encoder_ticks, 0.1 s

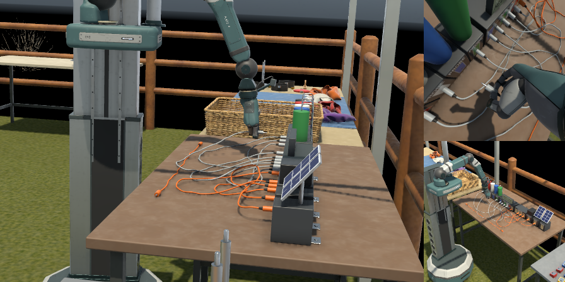R joints -82 71 85 18 96, 109 559 82, -57 25 -78, 78 -13 -61, 0, tips 18 39 105, 19 59 107, 6 45 63. Torso joints 878. Base. Camera 2230 357 498, -98 2 -21, 1 100 4
1118,2851,3014,2250,3144,0,18,39,105,19,59,107,6,45,63,878,0,0,2048

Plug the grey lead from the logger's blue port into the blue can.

1114,2900,2981,2197,3176,0,20,59,90,23,38,93,6,45,63,878,0,0,2048
